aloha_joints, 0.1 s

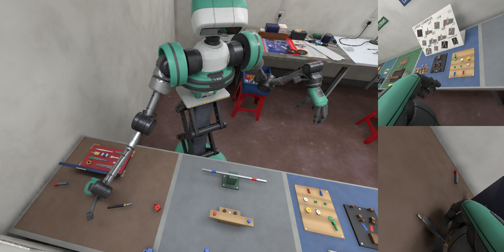R joints 22 33 34 47 -26 -91 76, 244 -693 788, -24 17 -96, -57 -82 0, 10, tips 18 29 106, 18 64 108, 7 43 74, -10 40 66, -22 39 60. L joints 6 38 23 132 45 -102 11, 397 358 1086, 1 0 -100, -100 0 -1, 96, tips 15 12 123, 21 -106 124, 4 -106 125, -13 -107 122, -28 -104 102. Torso joints 342. Base. Camera 711 -427 1659, -61 28 -74, 40 92 2
[0.104, 0.668, 0.410, 2.297, 0.788, -1.779, 0.184, 1.00, 0.015, 0.012, 0.123, 0.021, -0.106, 0.124, 0.004, -0.106, 0.125, -0.013, -0.107, 0.122, -0.028, -0.104, 0.102, 0.377, 0.577, 0.592, 0.813, -0.446, -1.580, 1.321, 0.10, 0.018, 0.029, 0.106, 0.018, 0.064, 0.108, 0.007, 0.043, 0.074, -0.010, 0.040, 0.066, -0.022, 0.039, 0.060, 0.342, 0.000, 0.000, 0.000]

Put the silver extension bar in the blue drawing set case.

[0.105, 0.668, 0.408, 2.297, 0.788, -1.779, 0.185, 1.00, 0.015, 0.012, 0.123, 0.021, -0.106, 0.124, 0.004, -0.106, 0.125, -0.013, -0.107, 0.122, -0.028, -0.104, 0.102, 0.404, 0.586, 0.579, 0.730, -0.453, -1.526, 1.350, 0.10, 0.018, 0.029, 0.106, 0.018, 0.064, 0.108, 0.007, 0.043, 0.073, -0.010, 0.041, 0.066, -0.021, 0.039, 0.060, 0.342, 0.000, 0.000, 0.000]
